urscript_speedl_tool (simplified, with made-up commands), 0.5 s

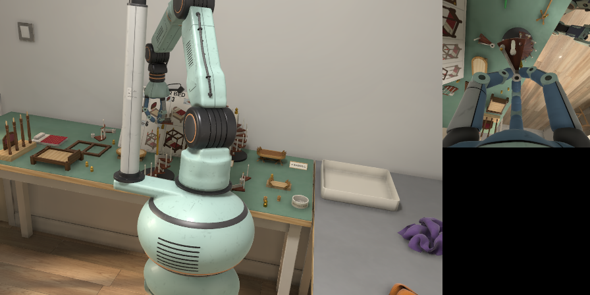R -203 547 1531, 3 100 -2, -34 -1 -94, 12, tips 0 -13 146, 12 7 147, -12 7 146. Base. Camera 795, 3 39 92, 100 -8 0

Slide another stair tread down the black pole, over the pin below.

speedl(in_tool([0.013, 0.013, 0.037, 0.00, -0.01, 0.01]), a=5)
rq_move(255)
set_thumb([0.000, 0.000, 0.000])
set_index([0.000, 0.000, 0.000])
set_middle([0.000, 0.000, 0.000])
set_base([0.000, 0.000, 0.000])
